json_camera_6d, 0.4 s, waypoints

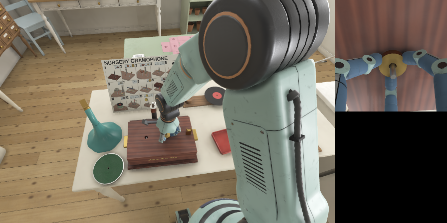R -5 105 723, -4 56 83, 45 -73 52, 31, tips 0 -22 145, 22 13 146, -19 11 145. Base. Head -8 54. Camera 759, 0 -59 -81
{"arm": {"position": [-0.005, 0.105, 0.723], "rotation": [-0.894, -0.390, 0.221, 0.446, -0.728, 0.520], "gripper": 0.031, "thumb": [0.000, -0.022, 0.145], "index": [0.022, 0.013, 0.146], "middle": [-0.019, 0.011, 0.145]}, "base": [0.000, 0.000, 0.000], "head": [-0.142, 0.943]}

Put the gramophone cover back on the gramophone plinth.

{"arm": {"position": [-0.005, 0.105, 0.723], "rotation": [-0.894, -0.390, 0.221, 0.447, -0.728, 0.520], "gripper": 0.025, "thumb": [0.000, -0.023, 0.145], "index": [0.021, 0.013, 0.146], "middle": [-0.019, 0.011, 0.145]}, "base": [0.000, 0.000, 0.000], "head": [-0.144, 0.943]}
